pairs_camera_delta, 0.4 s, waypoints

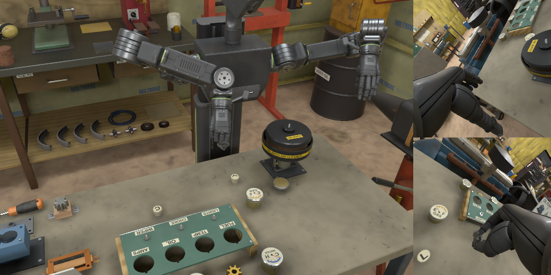R 54 23 1123, -2 82 58, -2 58 -82, 3, tips 13 28 104, 13 49 105, 6 38 53, -8 36 48, -18 35 43. L 511 -159 1201, -1 82 57, 18 -56 81, 81, tips 13 7 104, 18 -86 105, 3 -86 105, -11 -86 102, -23 -84 88. Base. Camera 850, 0 -82 -57

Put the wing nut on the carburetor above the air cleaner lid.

R: position x=+149 y=-84 z=+28 rotation rx=+0.3 ry=-5.7 rz=-4.3 grip=-3 thumb thumb_x=+2 thumb_y=+11 thumb_z=-4 index index_x=+2 index_y=-11 index_z=-4 middle middle_x=+0 middle_y=+0 middle_z=+0 ring ring_x=+0 ring_y=+0 ring_z=+0 little little_x=+0 little_y=+0 little_z=+0 | L: position x=+0 y=+0 z=+0 grip=-1 thumb thumb_x=+0 thumb_y=+0 thumb_z=+0 index index_x=+0 index_y=+0 index_z=+0 middle middle_x=+0 middle_y=+0 middle_z=+0 ring ring_x=+0 ring_y=+0 ring_z=+0 little little_x=-1 little_y=-1 little_z=+0 | base forward=+0 left=+0 turn_left=+0.0
